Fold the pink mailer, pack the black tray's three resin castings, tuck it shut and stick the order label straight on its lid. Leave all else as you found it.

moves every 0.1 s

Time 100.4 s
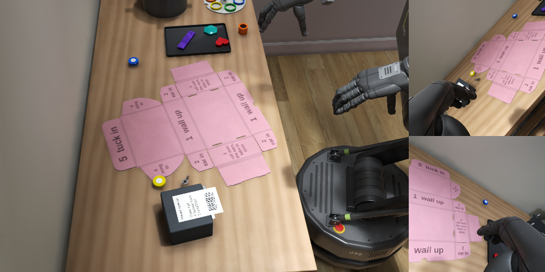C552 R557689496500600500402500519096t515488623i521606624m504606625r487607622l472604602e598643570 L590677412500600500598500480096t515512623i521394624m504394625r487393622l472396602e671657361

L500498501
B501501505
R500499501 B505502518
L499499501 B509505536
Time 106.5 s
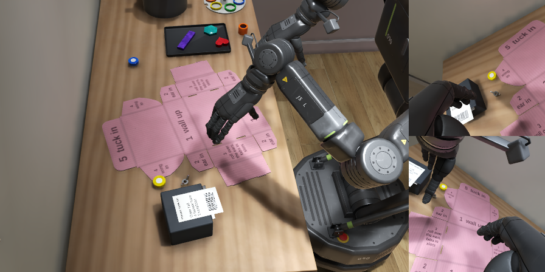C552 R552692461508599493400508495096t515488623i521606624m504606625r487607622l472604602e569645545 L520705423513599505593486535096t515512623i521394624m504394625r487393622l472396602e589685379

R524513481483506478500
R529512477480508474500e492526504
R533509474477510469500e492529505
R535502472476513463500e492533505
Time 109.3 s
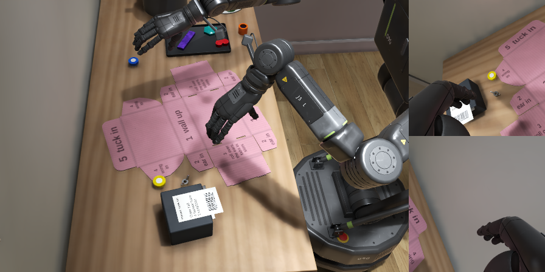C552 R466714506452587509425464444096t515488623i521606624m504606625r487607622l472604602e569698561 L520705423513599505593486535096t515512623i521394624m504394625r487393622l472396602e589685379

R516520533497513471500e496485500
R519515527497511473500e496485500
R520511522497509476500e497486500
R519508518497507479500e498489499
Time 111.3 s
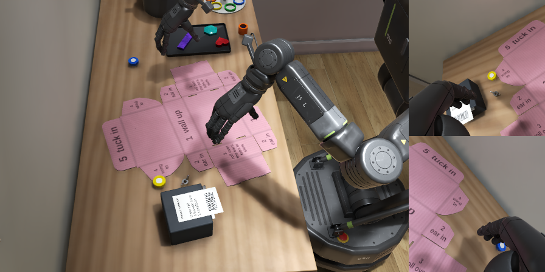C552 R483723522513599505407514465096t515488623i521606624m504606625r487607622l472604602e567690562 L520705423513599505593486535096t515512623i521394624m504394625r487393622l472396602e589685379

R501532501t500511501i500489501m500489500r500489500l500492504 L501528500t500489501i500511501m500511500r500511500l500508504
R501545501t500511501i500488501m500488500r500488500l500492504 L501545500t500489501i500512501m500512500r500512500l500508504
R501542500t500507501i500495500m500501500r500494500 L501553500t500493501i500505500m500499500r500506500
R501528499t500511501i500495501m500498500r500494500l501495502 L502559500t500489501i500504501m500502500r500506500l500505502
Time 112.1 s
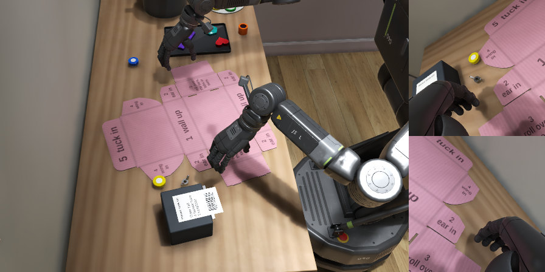C552 R483741522513599505407514465074t515503625i521591626m504593625r488592622l473593608e569699562 L520739423513599505593486535073t515497625i521410626m504407625r488408622l472407608e595701377

R501499501t501523499i500490501m500494500 Lt501478499i500509501m500506500r500501500
Rt500502500i500499500m500499500 Lt500501500i500499500m500501500
Rt500492500i500503500l500498501 Li500498500
Ri500506499m500501500 Li500495499
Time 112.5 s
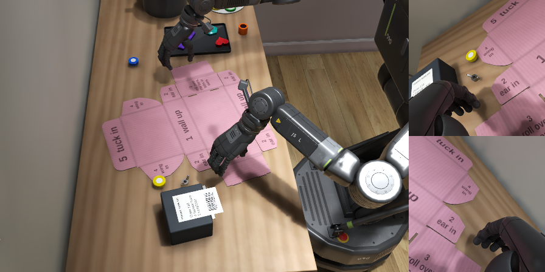C552 R483741522513599505407514465062t515511625i521588626m504590625r488591622l473592608e569699562 L520741423513599505593486535065t515491625i521411626m504410625r488409622l472407608e596702377

Rl500499500
Rl500501500 L501499500
L500499499
Lt500501500
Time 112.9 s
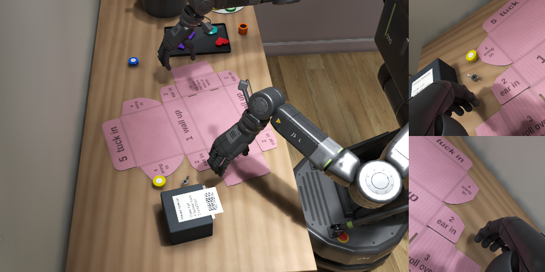C552 R483741522513599505407514465071t515504625i521591625m504590625r488591622l472593608e569699562 L520741423513599505593486535071t515496625i521410625m504410625r488409622l472407608e596702377

hold
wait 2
R501506501 L501506501
R500515502 L501514501
R500525503 L501525502
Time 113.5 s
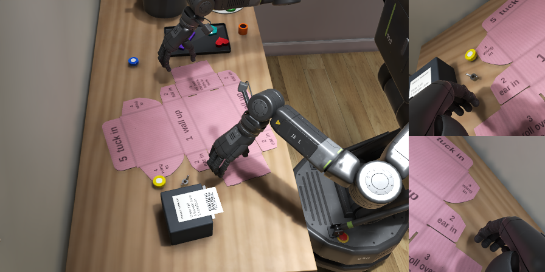C552 R482744522513599505407514465071t515504625i521591625m504590625r488591622l472592608e569700561 L520743423513599505593486535072t515497625i521409625m504410625r488409622l472407608e596703377

R499528503 L500528502e502509503
R500526502 L500526502
R502519500 L501519501
R509510496 L507511502
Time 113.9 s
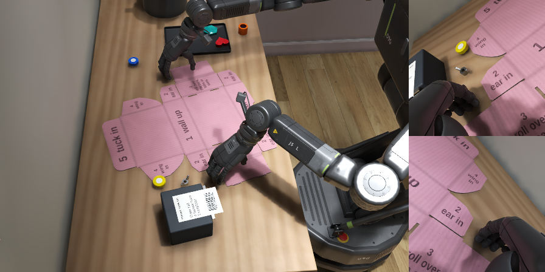C552 R482754523513599505408514465071t515504625i521591625m504590625r488591622l472592608e570704560 L519753424514599505593486535072t515497625i521409625m504410625r488409622l472407608e597707378

R517503492 L512503504
R523501495500501500500e508508518 L515501504
R525501500500503499500e510507522 L515501502500502499500
R531501505500504499500 L517501501500504499500m500502501
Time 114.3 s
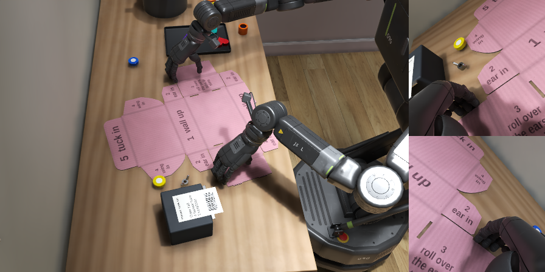C552 R489754521512599504407513466072t515504625i521591625m504591625r488591622l472592608e573707566 L523754425512599505593487534073t515497625i521409625m504408625r488409622l472407608e599707377

R539501507500505499500 L521501500500506499500
R546501508501506499500 L525501501500506499500
R550501509500507499500 L528501501500507499500m500503500
R551501508500507498500 L528501502501507499500
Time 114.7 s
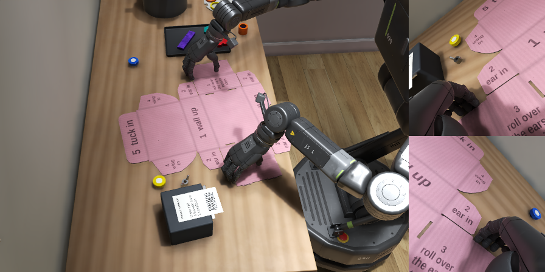C552 R504754523512599504404512473072t515504625i521591625m504591625r488591622l472592608e582712579 L532754425512599503596487527073t515497625i521409625m504409625r488409622l472407608e604707372

R552501509500507498500 L528501502501507499500m500503500
R552501508501507498500 L528501502500507499500
R553501508500508498500m500498500 L528501502500507499500
R553501507500508498500e524501525 L528501502500507499500
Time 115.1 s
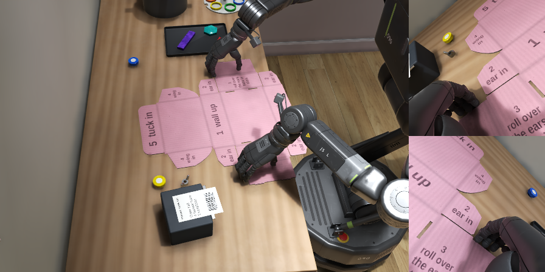C552 R524754526512599502402513482072t515504625i521591625m504591625r488591622l472592608e592714590 L541754426512599502598487518072t515497625i521409625m504410625r488409622l472407608e610707367

R552501507500507498500 L527501502500507499500
R546501506501506499500 L524501503500507498500e511494490
R538501505501505499500i500499500m500499501 L521501503500505498500
R529501504500504499500 L516501502500504499500
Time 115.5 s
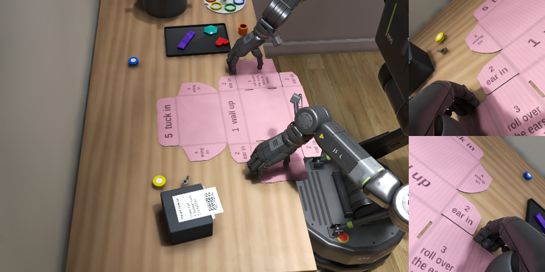C552 R541754528512599501401512491072t515504625i521591625m504590625r488591622l472592608e599714597 L550754427513599501599487509072t515497625i521409625m504410625r488409622l472407608e615705364

R521501503500503498500 L512501501500503499500
R512501502 Li500501500m499501501
hold
L502501501
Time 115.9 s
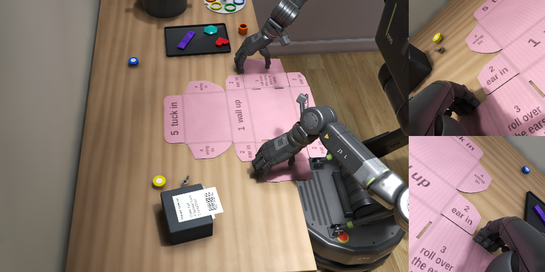C552 R546754529513599501401513493072t515504625i521590625m504591625r488591622l472592608e602714599 L553754427513599501599487507072t515497625i521410625m504410625r488409622l472407608e616705363

Rm500498500 L502501500
hold
L501501500m500501500
R499501500 L499501500 B498500500
R497501500 L497501500m501500500 B496500500
R495501500 L495501499 B493500500
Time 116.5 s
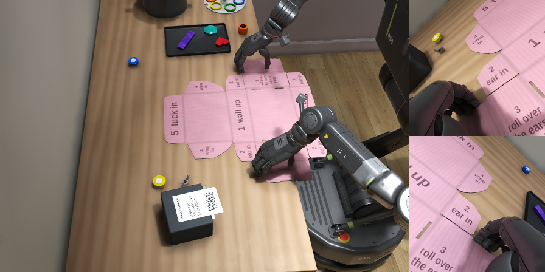C552 R546754529513599501401513493071t515504625i521590625m504590625r488591622l472592608e602714599 L553754427513599501599487507072t515497625i521410625m504410625r488409622l472407608e616705363

R493501500 L493501499 B491500500
R491501500 L491501499i500499500 B489500500
R489501500 L490501500 B488500500
R487501500 L488501500 B487500500
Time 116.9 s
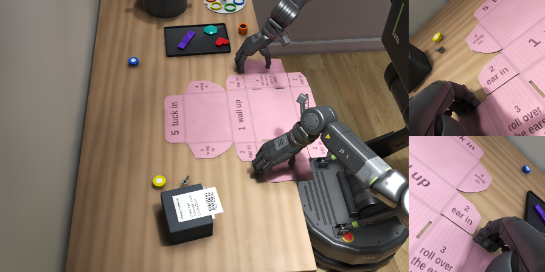C552 R546754529513599501401513493071t515504625i521590625m504590625r488591622l472592608e605715598 L553754427513599501599487507073t515497625i521409625m504409625r488409622l472407608e619705364

R486501499 L486501500m500501501 B486500500
R484501499 L484501499 B485500500
R483501499 L484501499 B484500500
R483501499 L484501499 B484500500
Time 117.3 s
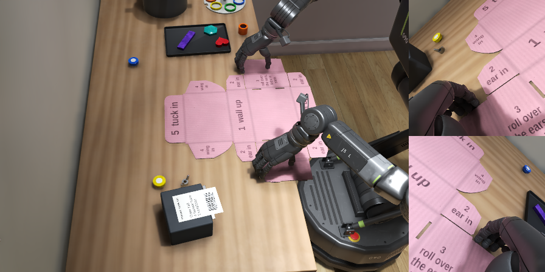C552 R546754529513599501401513493071t515504625i521590625m504590625r488591622l472592608e608715595 L553754427513599501599487507072t515497625i521409625m504409625r488409622l472407608e622706367

R483501499 L484501499 B483500500
R484501499m500499501 L484501499 B484500500
R485501499 L485501499 B485500500
R485501500 L485502499 B486500500
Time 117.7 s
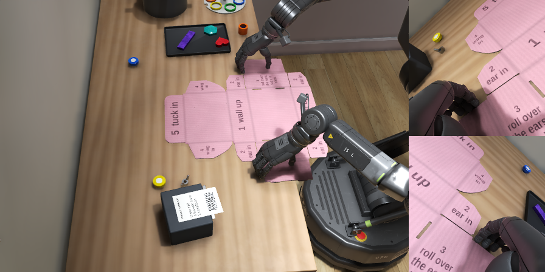C552 R546754529513599501401513493071t515504625i521590625m504590626r488591622l472592608e611715593 L553754427513599501599487507073t515497625i521409625m504409626r488409622l472407608e625706370

R486501500 L486502499m500502500 B486500500
R488501500 L489501499 B488500500
R491502500 L491501500 B490500499
R492502500m500499500 L492501500i500501500 B492500500
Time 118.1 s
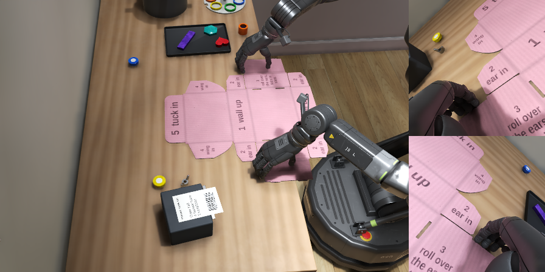C552 R546754529513599501401513493071t515504625i521590625m504590626r488591622l472592608e614715591 L553754427513599501599487507072t515497625i521409625m504410625r488409622l472407608e628706372

R494502500 L494501500 B494500500
R496502500 L497501500 B496500500
hold
hold
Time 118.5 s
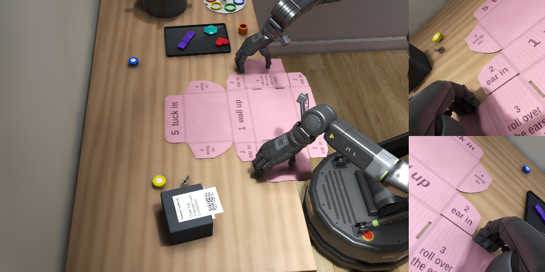C552 R546754529513599501401513493071t515504625i521590625m504590625r488591622l472592608e615715590 L553754427513599501599487507072t515497625i521410625m504410625r488409622l472407608e629707373

R501501501m500501500
Lm500500501
hold
Li500499500m500499501
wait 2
R503489499500497500500 L507489503501506503500t500496500i500506500m500505500r500505500l501506502
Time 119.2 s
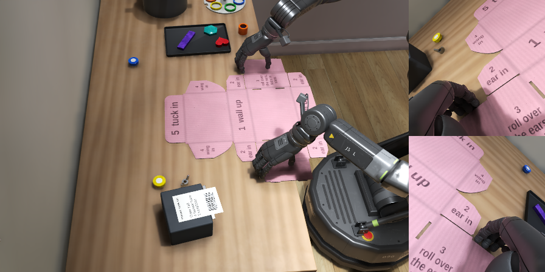C552 R546754529513599501401514493071t515504625i521590625m504590625r488591622l472592608e615715590 L553754427513599501599487506072t515497625i521410625m504411626r488409622l472407608e628707373

R505481497500493500500m500502500 L514480507503512507500i500506500
R506478490499484501500m500501500 L525476515504519511500r500505500
R507486483498476502500 L535480524505523513500t500496500
R507492477498471502500m500499500 L541487531505526514500t500495500i500503500m500502500
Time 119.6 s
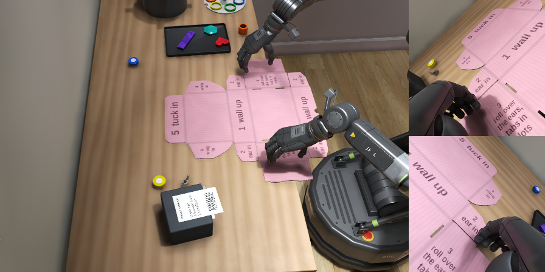C552 R548748525511599502405512470071t515504625i521590625m504591625r488591622l472592608e615713591 L562746434499600504598502480061t515492625i521415625m504416626r488415622l473413610e636705367

R506497476498469502500 L542490534506526514500t500499500i500501500m500500499
R505499476498469502500 L542493534506526514500t500498500i500502500m500501500
R505499476497469502500 L542494534506526514500t500501500i500499500m500499500
R506498476497469502500 L543495533506526515500
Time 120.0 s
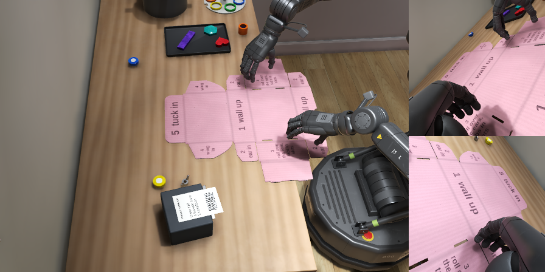C552 R550748515508600504425509434071t515504625i521590625m504590625r488591622l472592608e613712589 L578744447483597515583522449059t515490625i521417625m504416625r488415622l473413610e647704361

R506498476498469502500 L545498532506525515500
R506499477498469502500 L547505528507518514500
R506499477498469502500 L546514524509510512500
R506499476498469502500 L537524522511505511500
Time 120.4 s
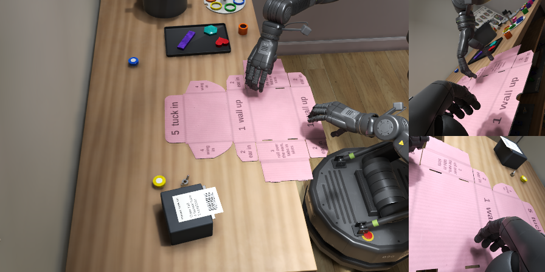C552 R552747506504600504458505409071t515504625i521590625m504590625r488591622l472592608e609712584 L594747458470591529565542436060t515491625i521416625m504416625r488415622l473413610e658707359

R505500476498469502500 L525532522512503511500
R504504478498469502500 L503534522512502511500
R504508480498471502500 L484529520511501511500
R503511483498477501500 L474517515509501509500
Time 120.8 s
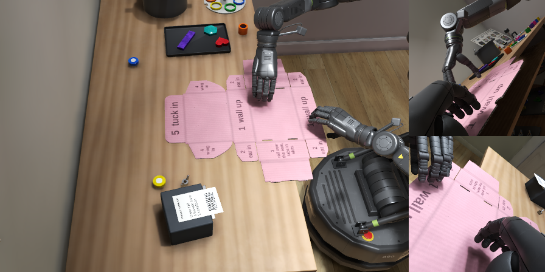C552 R553749497500600502497502400071t515504625i521590625m504590625r488591622l472592608e604713576 L593758467458580543555560443060t515491625i521416625m504416625r488415622l473413610e669723366

R502512486499485501500 L476507510507501507500
R501512492500493501500 L485500505
R502512497 L494499502
R501512501500500500500
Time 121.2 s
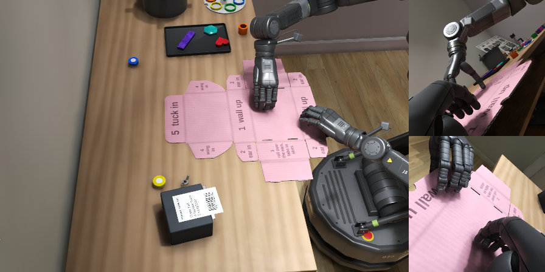C552 R554755494500600502506502400071t515504625i521590625m504590625r488591622l472592608e603714571 L588759469455576547552565445060t515491625i521416625m504416625r488415622l473413610e668729370

R501512501
R501513501
R501516501 L500499500
R500517502i500501500m500502501 L498493500
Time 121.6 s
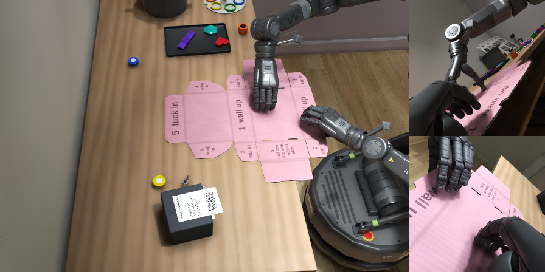C552 R554755494499600500506500400071t515502625i521589625m504588625r488591622l472592608e604715570 L589758469455576547552565445060t515491625i521416625m504416625r488415622l473413610e668729370

L496486500500499500500
Ri500503500m499503501 L493479501499499499500
Rt500501499m499504501 L492474501498499498500e479483490
Re501502501 L489471501496499496500t499498500e470477489
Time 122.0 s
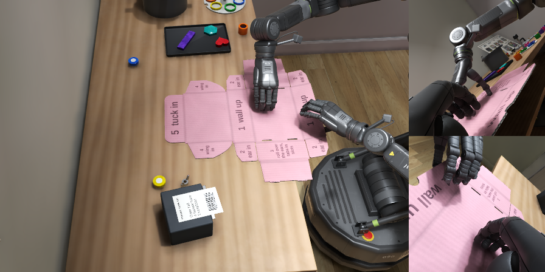C552 R553755493499600500506500400071t516503624i521589625m504589625r488591622l472592608e603715570 L587751469455577545554564445064t516495624i521416625m504416625r488415622l473413610e664725368

Rm499505502 L486471502495498495500e465474491
Rt499502501i500503501 L480474502492497492500t498494500e458473496
L476478502491496490500t498493500e454474501
L472483502490495489500t498492500
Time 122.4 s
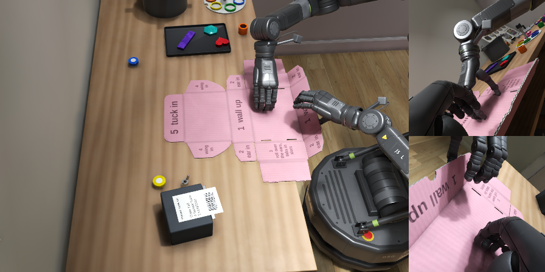C552 R553755494499600499506499400071t516503624i520589626m504589625r488591622l472592608e603715571 L580742469462585536563552442064t515495624i521416625m504416625r488415622l473413610e649716366

Rt498501500i501504500m500505501 L470489502490493489500t498491500
Rm500506501 L468494501490492489500
L467499500490492489500t498490500
R502517502 L467505500491492489500t498489499
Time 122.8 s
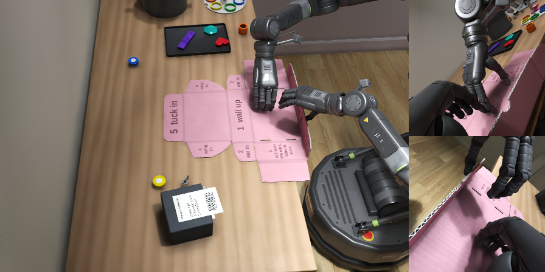C552 R553755494499600499506499400071t516504624i520590626m504590625r488591622l472592608e603715571 L570741468473594521575535444063t516494624i521416625m504416625r488415622l473413610e634711372

L468510500492493489500t498489499
Ri502503499 L475511500493494491500t498489499
Rm500506501 L482509500495496494500
Rt497500500
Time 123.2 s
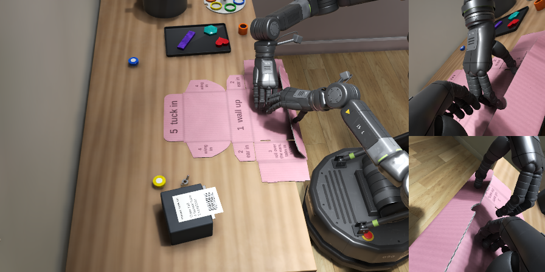C552 R553755494499600500506500400072t516503624i522592625m504589625r488591622l472592608e603715571 L563745468482598512582521447060t515491624i521416625m504416625r488415622l473413610e626710378

L495501499t498490500
L504495499
Ri499500500m501507502 L512488497
Ri500499500 L516480494t498494500
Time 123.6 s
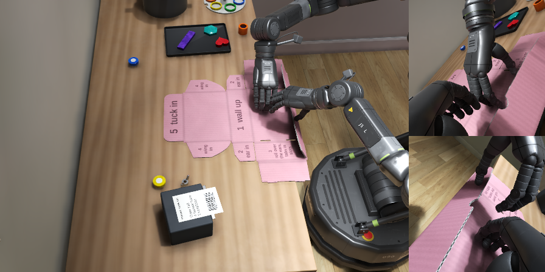C552 R553755494498600500506500400072t516503624i522592625m504589624r488591622l472592608e603715571 L566742467482598511582521447055t515486624i521416625m504416625r488415622l473413610e626709377

R502514503i499499500 L515475489500500500500t498496500e506484486
R502502503 L507472484t498499500
R502490502502501498500t496500501i499498501m501508503 L499473480501498499500t499501500
R502488500501511499500t499500500i500498500 L492480479505490494500t500505500
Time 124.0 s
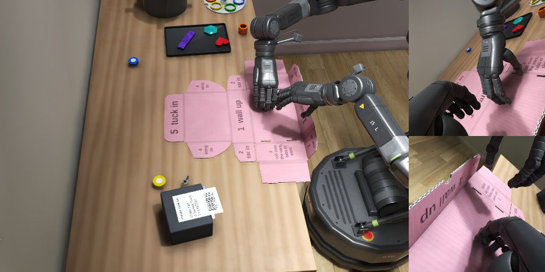C552 R553753494500600501504501400075t513503625i521591625m504596627r488591622l472592608e603714571 L568732461483598512583521449053t513484624i521416625m504416625r488415622l473413610e628703372

R503490498501524500500t501500500i500499500m501500500 L490489478510482489500t501506500
R505496498500531500500t502500500m500494499 L488494478513477485500t501506500
R505497498500533500500t502499500m499494498 L486495478514475485500
R503499498500533500500m499496499 L484495479514475485500t501502500
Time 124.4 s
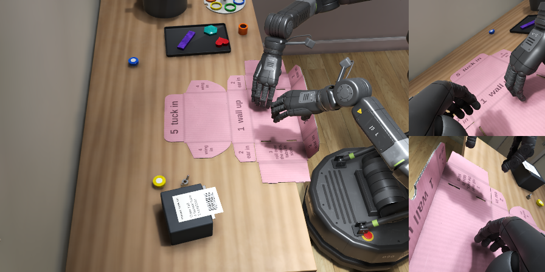C552 R555752493500600502465502406072t514503625i521590625m504591626r488591622l472592608e606715576 L563729453495597526597510480059t514490624i521416625m504416625r488415622l473413610e630702370

R503500498500534500500t501500500 L483496478514475485500
R503499497499534501500 L482496477514475484500
R504499497499534501500 L482495476513475485500e499495499
R503498497499533500500 L482495476513475485500
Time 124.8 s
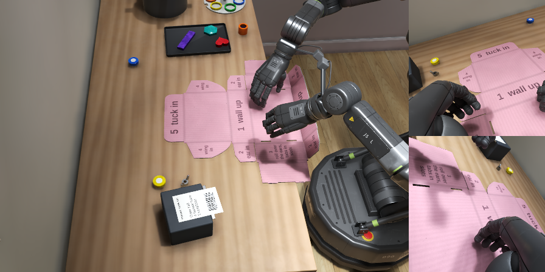C552 R556752492500600501428500431072t515503625i521590625m504591626r488591622l472592608e609719577 L556728445503590543599490513060t515491624i521416625m504416625r488415622l473413610e631701369

R503499497500534500500 L481495475513474485500
R503499497500534500500 L479496476514475485500
R504500497500534500500 L477498477513475485500
R503499497500533500500 L474502480513475485500
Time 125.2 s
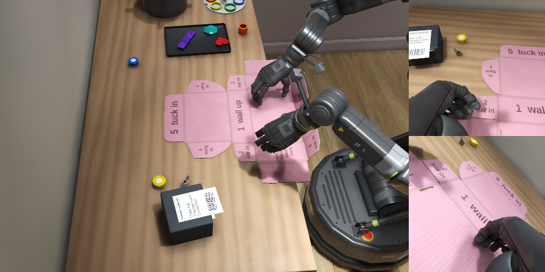C552 R556752491500600500405500470072t515503625i521590625m504591626r488591622l472592608e610724570 L548726436503580560585466541060t515491624i521416625m504416625r488415622l473413610e629700370

R503499498500531501500 L471506484513475485500
R502499499500521501500 L468510489514475485500
L468512493514475486500
L467514496513475486500
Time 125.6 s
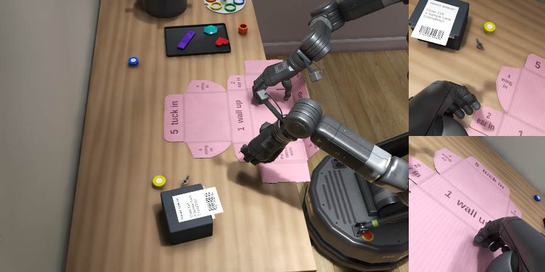C552 R557752490499600500400499494072t515503625i521590625m504591626r488591622l472592608e609727563 L535730432495567574558441556060t515491624i521416625m504416625r488415622l473413610e623702376

L468515498513475485500
L468515498513475485500
R501499500500500500500 L468517497513474485500
L468517495513474485500
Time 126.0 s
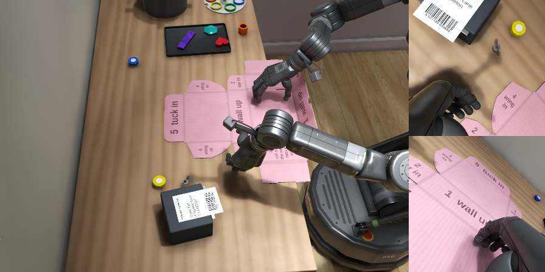C552 R557752490500600500400500493072t515503625i521590625m504591626r488591622l472592608e609727563 L521736431482555582525422558060t515491624i521416625m504416625r488415622l473413610e614703387

L470517495513475486500
L475514496511479488500
L482511497508484491500
L491505498504491495500
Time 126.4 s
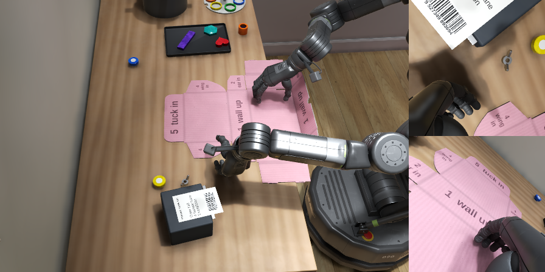C552 R557752490500600500400500494072t515503625i521590625m504591626r488591622l472592608e609727562 L512741429468547582498413549060t515491624i521416625m504416625r488415622l473413610e607701398

hold
hold
L501499500
hold
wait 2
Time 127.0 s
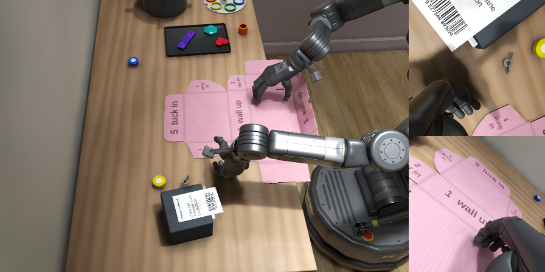C552 R557752490500600500400500493072t515503625i521590625m504591626r488591622l472592608e609727563 L511742429467547582497413549060t515491624i521416625m504416625r488415622l473413610e606700399

R502503500500501500500 L500501502t500497500i500503500m500503500r500503500l500501500
R502507499 L498504503500501500500t500491500i500509500m500508500r500508500l500507500
R503510498500502500500 L497506504500502500500t500488500i500512500m500512500r500512500l499510500
R502510498 L497505504t500493500i500507500m500508500r500508500l499507499
